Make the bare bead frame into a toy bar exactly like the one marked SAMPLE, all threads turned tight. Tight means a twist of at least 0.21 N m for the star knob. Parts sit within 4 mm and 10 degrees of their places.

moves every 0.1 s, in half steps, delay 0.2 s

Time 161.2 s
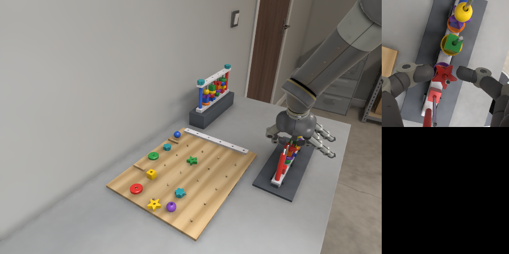C531 R589620425523590538594491466031t500471658i530622660m500526661r470623659e586489330

R470442488500484500500e543464477
R462468484497470500500e541468491
R459486483497464500500e533476497
R459492483497464500500
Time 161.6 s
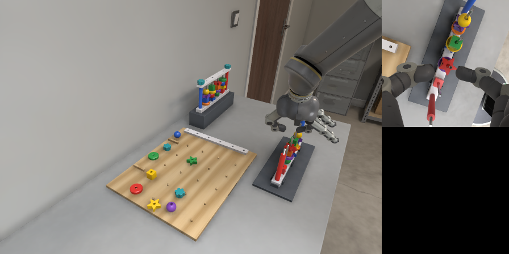C531 R584607422518590540596491475030t500472658i530622659m500525660r470624657e594481324

R461494482497464500500
R462496484496464501500
R462498484496464501500
R462498484497464500500
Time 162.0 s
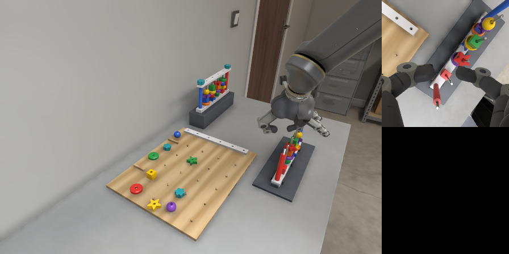C531 R575605418507591541599490504030t500472658i530622659m500525660r470624657e601476324

R464500483497464500500
R464500483497464500500
R466502486497464500500
R466502486496464501500
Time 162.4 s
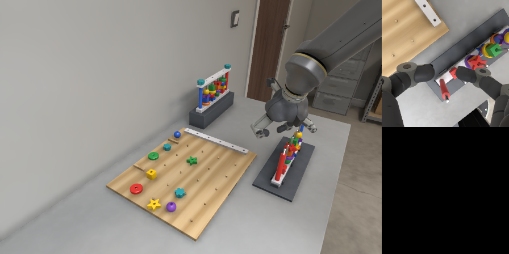C531 R566605414497592540594490531029t500472658i530622659m500525660r470624657e606473327

R466502486496464501500
R466502486497464500500
R468504485498464497500
R468504485496464498500
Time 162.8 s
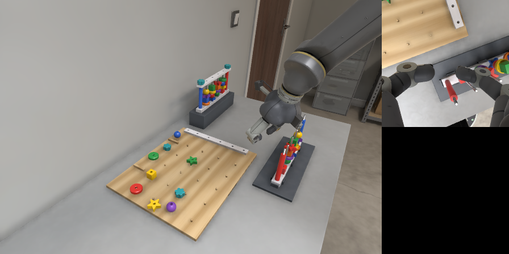C531 R558605411486593535582490557029t500472658i530622659m500525660r470624657e611471332

R469504486496464498500
R469502489497464500500
R466504486497464500500
R469506486499464498500
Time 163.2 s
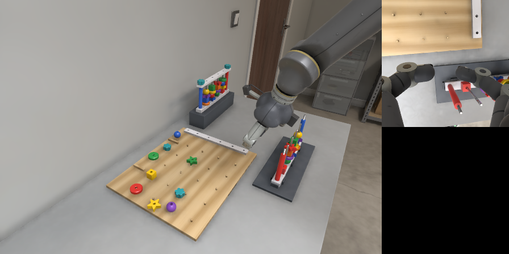C531 R551606408480594529563490577029t500472658i530622659m500525660r470625657e613471338

R470506488498464497500
R469504486498464497500
R469506486499464498500
R469506486499464498500
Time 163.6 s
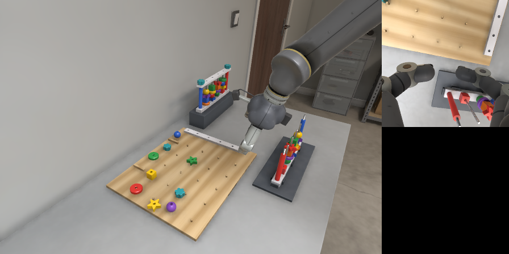C531 R543607405475594521538490592029t500472658i530622659m500525660r470625657e615472345

R470506488499464498500
R470506488499464498500
R470506488499464498500
R472506486499464496500
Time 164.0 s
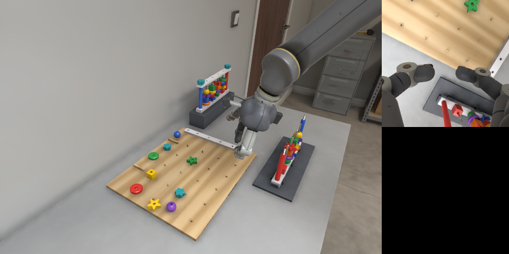C531 R536609401472595513511490599029t500472658i530622659m500525660r470625657e614474351

R469506486500464497500
R469508486500464497500
R470508488500464497500
R470508488500466497500
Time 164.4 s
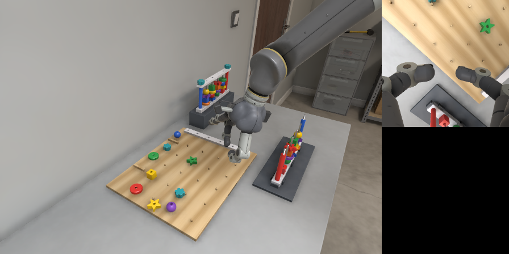C531 R530610398472596506486490598029t500472658i530622659m500525660r470625657e613477357

R470506488500466497500
R470508488500464497500
R470508488502464499500
R469508486502464499500e488524527
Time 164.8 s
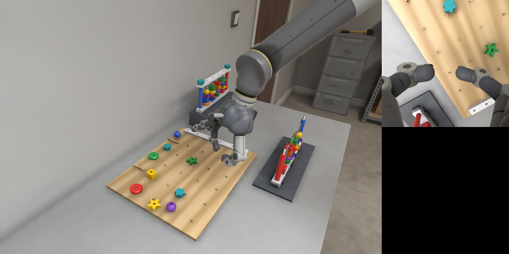C531 R523612395474597498456490589029t500472658i530622659m500525660r470625657e610482362

R469508486502464499500
R470508488502464499500
R469510486502464499500
R469510486503466498500
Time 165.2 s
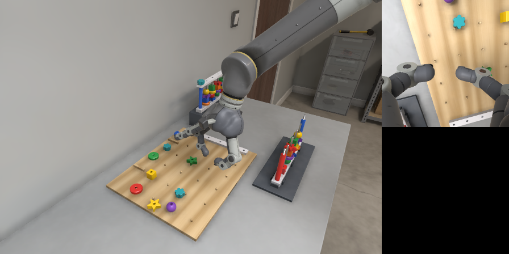C531 R516614392477597492432490573029t500472658i530623659m500525660r470625657e606487368

R469510486503466498500
R469510486502464499500
R470510488502464499500
R467510487503464500500
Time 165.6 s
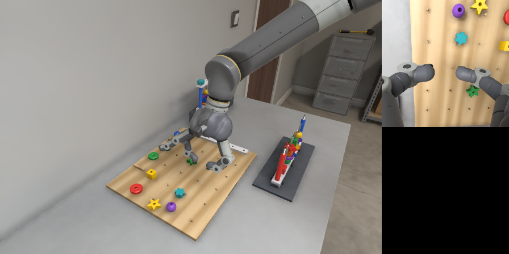C531 R509616389482598488415490552029t500472658i530623659m500525660r470625657e601493371

R468510485504464499500
R469512486504464499500
R467512487503464500500
R466512486503466500500
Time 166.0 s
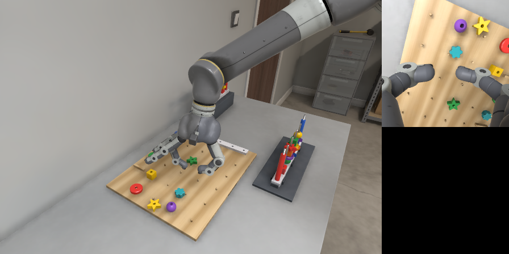C531 R502619386486598486404490525029t500472658i530623659m500525660r470625657e595500373

R466514486503466500500
R468514485503464500500
R466514486503464500500
R466514486503464500500
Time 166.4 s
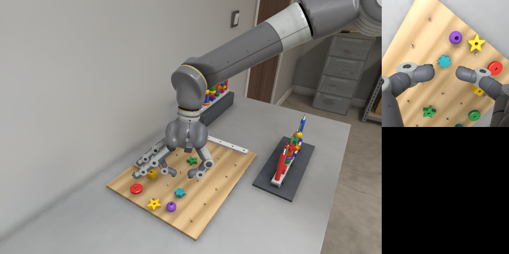C531 R496621383490598484400490501029t500472658i530623659m500525660r470625657e589508373

R465518484504464502500
R465520484504464502500
R466520486504466502500
R463522485504466502500
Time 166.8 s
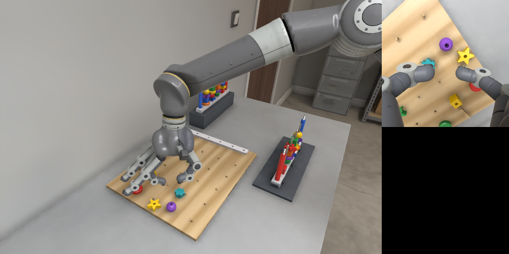C531 R487625379495599484405490469029t500472658i530623659m500525660r470625657e581518371

R463524485504464502500
R466528486501466502500
R473532488501478502500
R481534492501490502500
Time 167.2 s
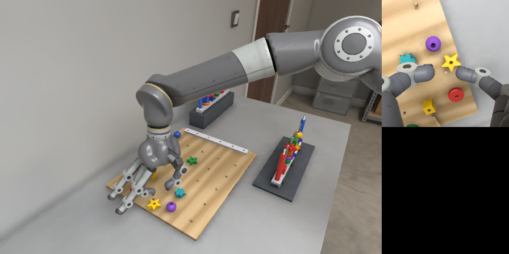C531 R480630376498599486418490444029t500472658i530623659m500525660r470625657e574529367

R489520496
R496506498
hold
hold
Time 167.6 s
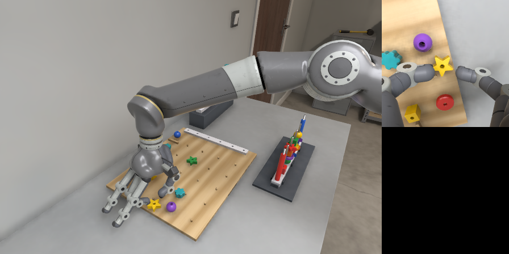C531 R476636374499599486422490438029t500472658i530623659m500525660r470625657e569538364

hold
R501510502
R503520500
R503528500500498500500
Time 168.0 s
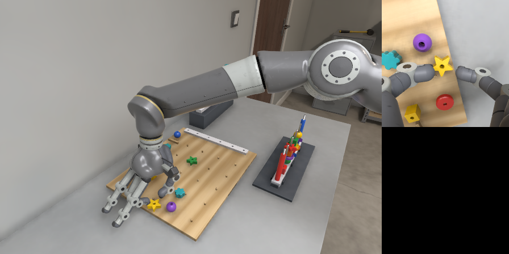C531 R476636374499599486422490438029t500472658i530623659m500525660r470625657e569538364

R500528500
R500524500
R502518499t500504500i500502498m500495500
R500510500t500505500
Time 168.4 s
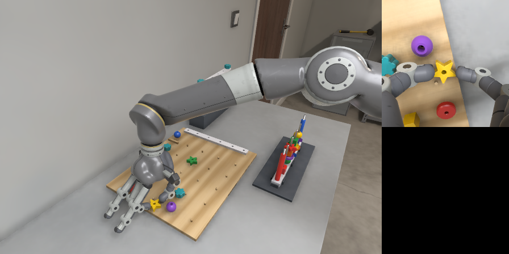C531 R476642374499599486423490437029t500472658i530623659m500525660r470625657e569541364

R500506500m500494500
Rt500504500m500495500
Rt500499500m500499499
Rt500500498i500501499m500496497r500496503
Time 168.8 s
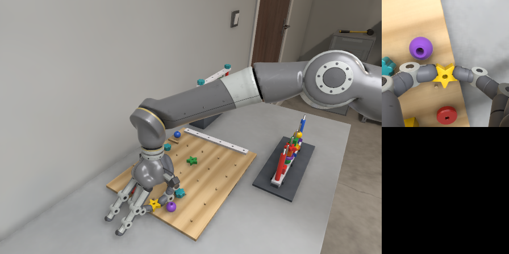C531 R476644374499599486423490437021t500476658i530622660m500521661r470625657e568543364

Rt500501498i500497503m500495497r500493506
Rt500503499i500494505m500495498r500492506
Ri500494505r500492506
Rt500502499i500494504r500492506
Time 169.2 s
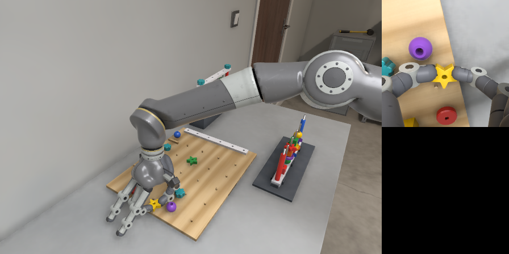C531 R477644374499599486423490437020t500476657i530619662m500519659r470620661e568543364

Rt500501500i500498502m500498500r500493505
Ri500501499r500494504
Ri500505496r500497502
R500498500m500497499r500499500
